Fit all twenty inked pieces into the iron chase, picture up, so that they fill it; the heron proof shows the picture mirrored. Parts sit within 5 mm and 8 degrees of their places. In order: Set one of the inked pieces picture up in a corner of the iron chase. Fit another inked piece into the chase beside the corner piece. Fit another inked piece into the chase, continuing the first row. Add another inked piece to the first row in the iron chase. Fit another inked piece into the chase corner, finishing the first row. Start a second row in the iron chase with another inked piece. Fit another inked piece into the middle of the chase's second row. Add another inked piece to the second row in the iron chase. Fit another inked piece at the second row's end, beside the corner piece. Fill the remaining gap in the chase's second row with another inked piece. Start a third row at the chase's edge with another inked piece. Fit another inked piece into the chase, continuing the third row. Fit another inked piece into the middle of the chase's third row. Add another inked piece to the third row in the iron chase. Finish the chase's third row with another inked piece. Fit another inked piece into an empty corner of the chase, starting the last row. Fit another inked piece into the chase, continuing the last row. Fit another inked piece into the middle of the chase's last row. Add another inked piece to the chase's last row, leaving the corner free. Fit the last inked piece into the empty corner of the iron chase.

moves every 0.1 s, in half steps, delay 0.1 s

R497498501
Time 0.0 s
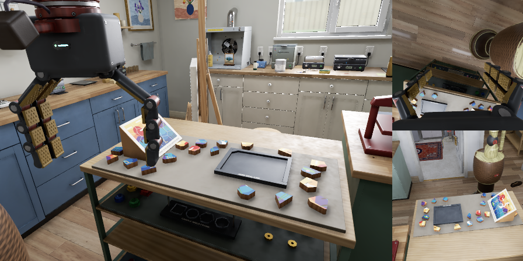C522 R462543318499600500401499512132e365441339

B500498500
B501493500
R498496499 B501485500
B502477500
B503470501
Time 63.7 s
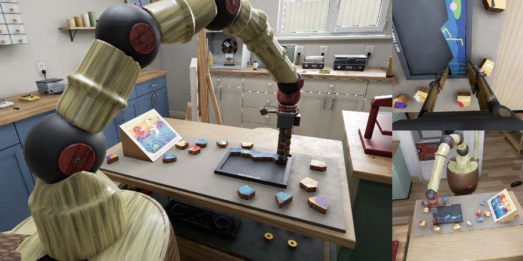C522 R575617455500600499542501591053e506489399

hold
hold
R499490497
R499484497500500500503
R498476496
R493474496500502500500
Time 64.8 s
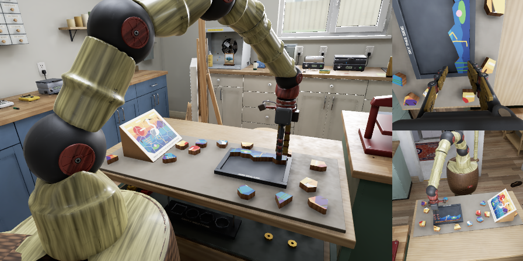C522 R569611449500600500548501588055e500479393

R414496412500526500500
R410498407500528500500
R410498407499528502500
R412498408499528502500
R414498409499528502500
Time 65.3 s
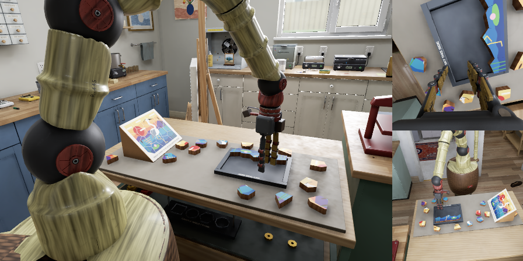C522 R548611427500600500567500574055e487465380

R421498416499526502500
R430500428499522502500
R449504448499516502500
R468506468497510501500
R484506484
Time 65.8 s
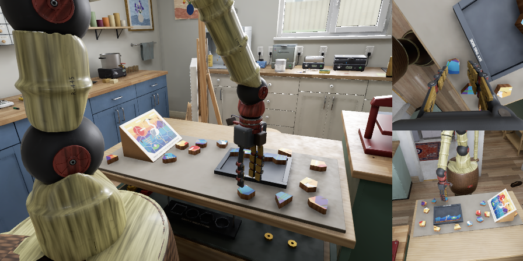C522 R532612409500600501580500560055e479459372

R494504494499502502500
hold
hold
hold
R498504499
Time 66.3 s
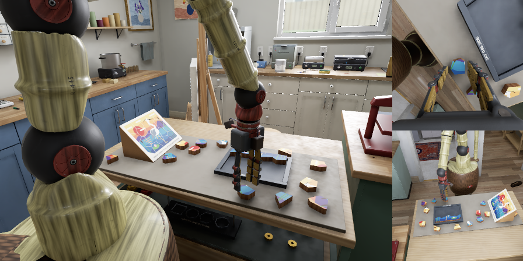C522 R530613408499600500581501559055e479460372

R498514499
R498520499
R499518497
R498510496
R497504498
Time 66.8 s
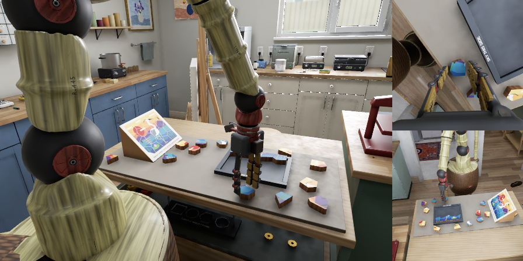C522 R531617408499600500581501559055e482462373

hold
R498498499
hold
R499496497500500500480
hold
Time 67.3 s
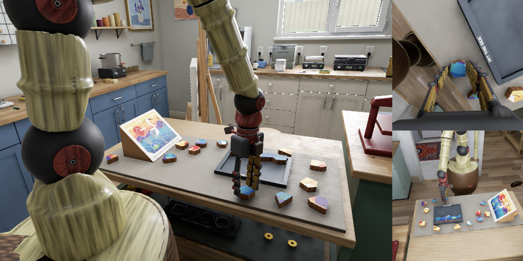C522 R531618408499600500581501559055e482462374

hold
hold
hold
hold
hold
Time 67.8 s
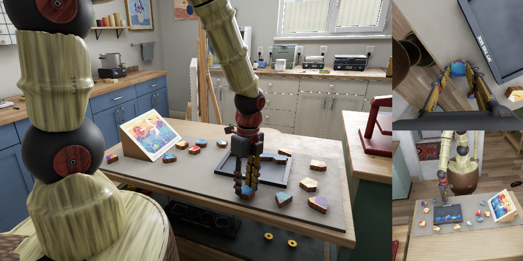C522 R531618408499600500581501559044e482462374

hold
hold
hold
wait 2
R499486502500496500500
R502474504500490500500
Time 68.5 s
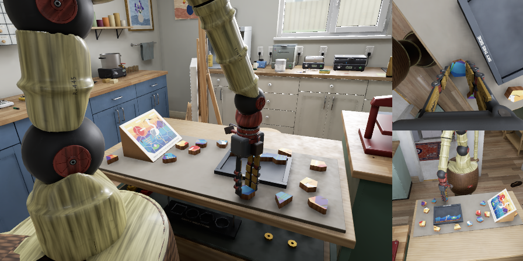C522 R531618408499600500581501559043e482462374

R509458512501478498500
R516450521500462500500
R524452534500444500500
R531464543500428500500
R537480551500418500500
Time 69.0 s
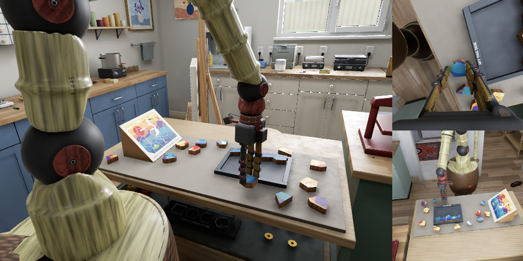C522 R535608414499600499558501581043e480459374

R539490552500412500500
R539498552500410500500
R539496552503410499500
R538496554503412499500
R538494554501412498500
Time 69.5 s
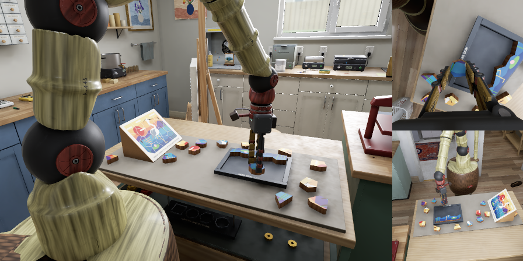C522 R545607427499600499485501599043e487465381

R539496552501410498500
R539496552501410498500
R539496552503410499500
R539496552501412498500
R535498548501420498500
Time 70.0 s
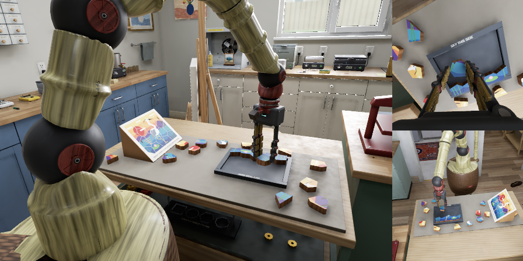C522 R555607441499600499420500560043e493472389

R530498540501432498500
R519502527503450499500
R513502517503468499500
R503502506500484500500
R502500501
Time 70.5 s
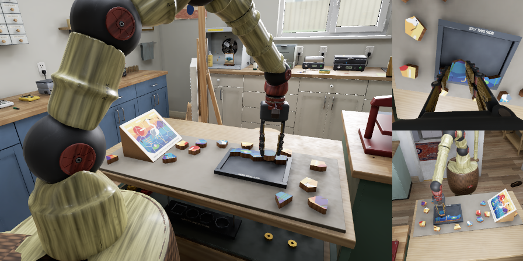C522 R562608450499600500402499518043e497477394

R498500499
hold
hold
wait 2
R497500498
R498506499
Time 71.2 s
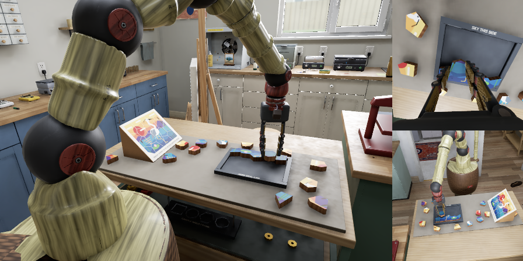C522 R562609450499600499401500517043e497477394

R498510499
R499510497
R498508499
R500506500
R501504503
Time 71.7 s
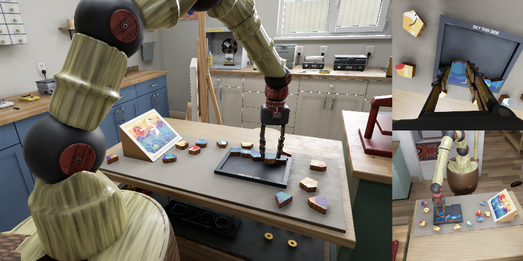C522 R562612450499600499401499517043e498479395

R502504501
R500504500
R498506499
R498506499
hold
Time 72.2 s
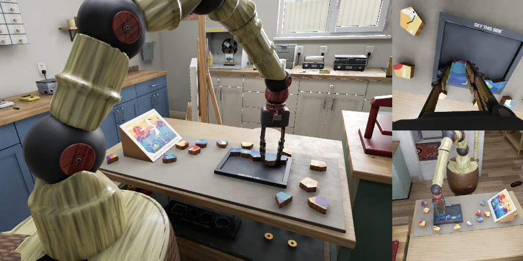C522 R563614450499600499401499517043e499481396

hold
R497496498501498498515
hold
R497496498500500500500
hold
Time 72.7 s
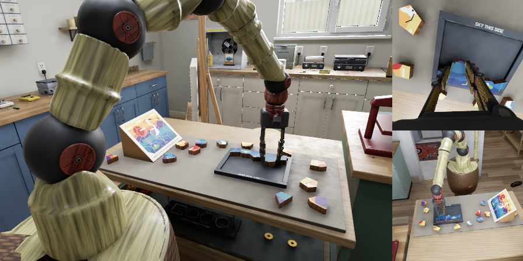C522 R562615450500600500401500516044e499480396

hold
hold
hold
hold
R497488498
R496482500
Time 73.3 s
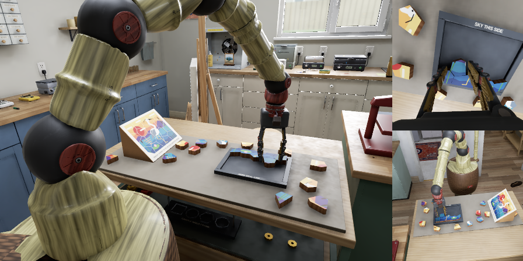C522 R563615450500600499401500516059e499480396

R491478508500496500500
R479480520500492500500
R462486543500484500500
R446492562500478500500
R433496577500474500500
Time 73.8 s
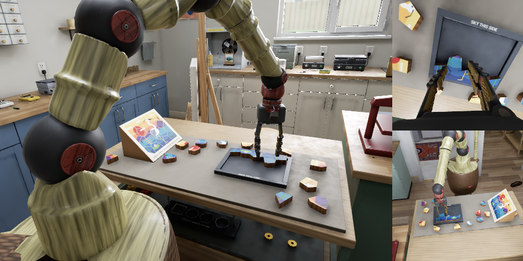C522 R558611456499600499400500509059e495479399

R426496589500470500500
R420496592502468501500
R419498594502466501500
R421496593503466499500
R422496592503468499500
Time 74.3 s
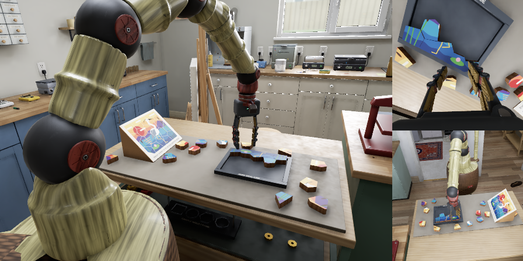C522 R539611479500600499402500482059e486482411

R428498581502472501500
R439498571502474501500
R455502550500482500500
R470504533500488500500
R485504514502494501500
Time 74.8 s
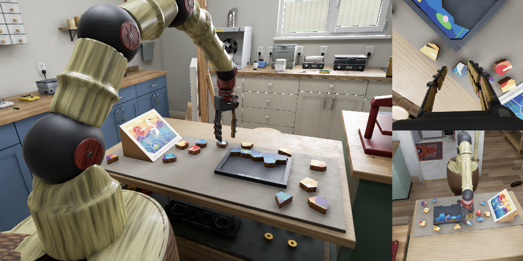C522 R524612498500600499408500461059e480487420

R494502503
hold
hold
R498496499
hold
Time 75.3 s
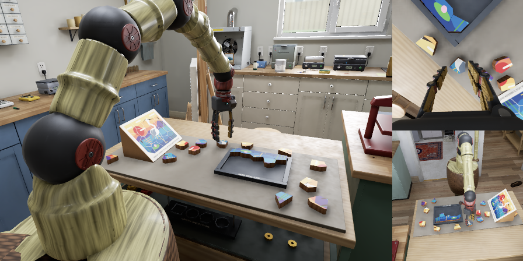C522 R523613499500600500409500460059e480487420

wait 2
R498506499
R498514499
R497520498
R498514499
R499508497
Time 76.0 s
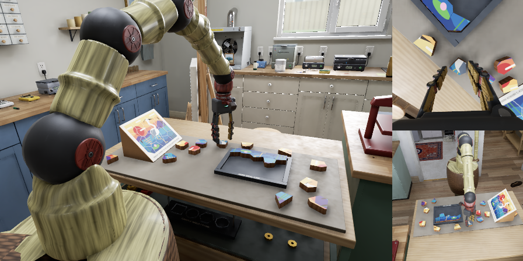C522 R523617499500600499409499460059e480490421

R499502497
hold
hold
R498496499500500500481
hold
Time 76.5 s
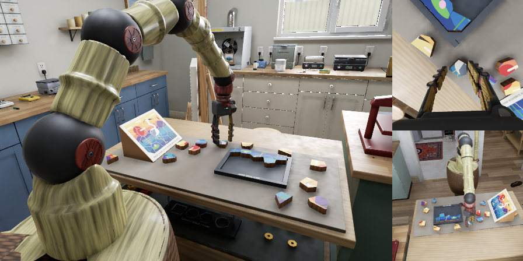C522 R523618499500600499409499460059e480490421

hold
R497496498
hold
hold
hold
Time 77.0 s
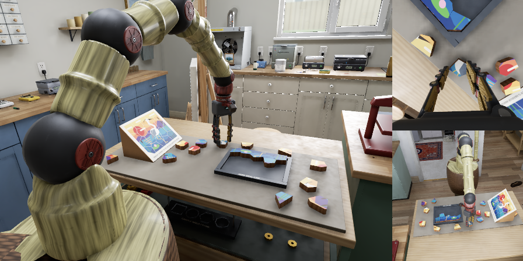C522 R523618499500600499409499460049e480490421

hold
hold
hold
hold
hold
R501486494
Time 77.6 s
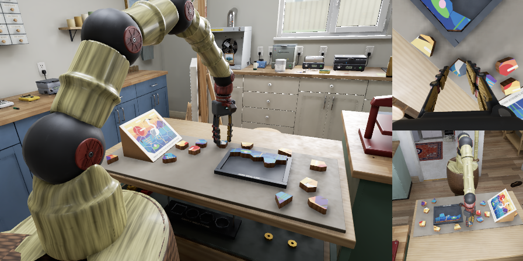C522 R523618499499600499409499460048e480490421

R505472487501498498500
R514456471501496498500
R524448454500494500500
R538452430499490502500
R549464415499488502500
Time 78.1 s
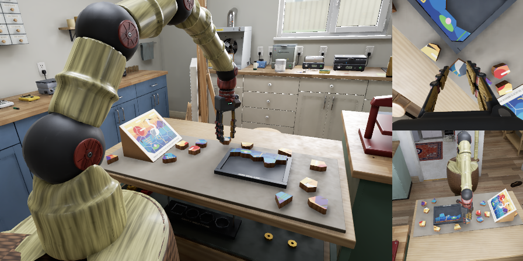C522 R528609491500600500410500456048e481482414

R558480402498486499500
R560492398498486499500
R558496398498484499500
R557498399498486499500
R553498408498486499500
